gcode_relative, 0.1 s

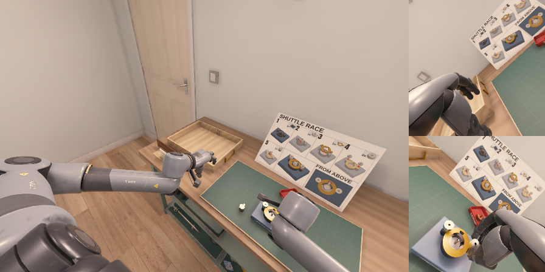R 528 -60 876, -1 -1 -100, 98 -21 -1, 18, tips 18 30 123, 25 64 124, 6 64 124, -13 42 57. L 550 280 926, 34 4 -94, -92 21 -33, 69, tips 16 -4 124, 27 -89 125, 6 -89 125, -13 -40 67. Camera 126 44 1441, 71 41 -57, 50 -87 0

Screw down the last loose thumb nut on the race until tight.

T1 G91 G1 X-0.4 Y0.2 Z-0.2 A0.1 B0.1 C7.4 S31.0
T1 M100 (thumb) -0.1 -1.7 0.7
T1 M100 (ring) 0.0 -0.5 1.7
T2 G91 G1 X-0.1 Y0.2 Z0.0 A0.0 B0.0 C0.0 S69.2
